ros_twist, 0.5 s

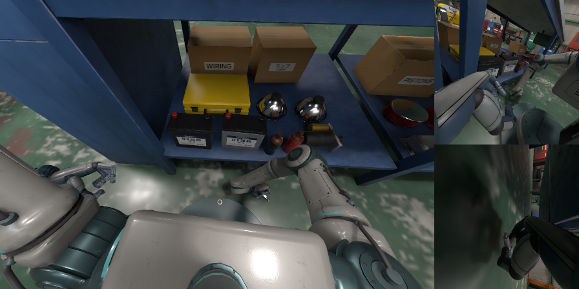R 312 -237 19, -46 -51 -73, 74 -68 1, 0, tips 18 35 104, 19 58 104, 7 33 74, -8 29 69, -17 31 60. L 184 332 444, -37 -75 -55, -89 45 -1, 8, tips 18 -29 104, 18 -67 105, 7 -36 86, -8 -32 78, -18 -32 70. Camera 117 8 879, 50 6 -86, 11 -99 0

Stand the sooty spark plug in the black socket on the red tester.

right_twist: {linear: {x: -0.036, y: -0.063, z: 0.095}, angular: {x: 0.03, y: -0.32, z: -0.47}}
right_gripper: {position: 0.000}
right_thumb: {thumb_x: 0.000, thumb_y: 0.000, thumb_z: 0.000}
right_index: {index_x: 0.001, index_y: -0.001, index_z: -0.003}
right_middle: {middle_x: 0.000, middle_y: 0.000, middle_z: -0.002}
right_ring: {ring_x: 0.000, ring_y: 0.000, ring_z: -0.003}
right_little: {little_x: 0.000, little_y: 0.000, little_z: 0.000}
left_twist: {linear: {x: 0.000, y: 0.000, z: 0.000}, angular: {x: 0.00, y: 0.00, z: 0.00}}
left_gripper: {position: 0.007}
left_thumb: {thumb_x: 0.000, thumb_y: 0.000, thumb_z: 0.000}
left_index: {index_x: 0.000, index_y: 0.000, index_z: 0.000}
left_middle: {middle_x: 0.000, middle_y: 0.000, middle_z: 0.000}
left_ring: {ring_x: 0.000, ring_y: 0.000, ring_z: 0.000}
left_little: {little_x: 0.000, little_y: 0.000, little_z: 0.000}
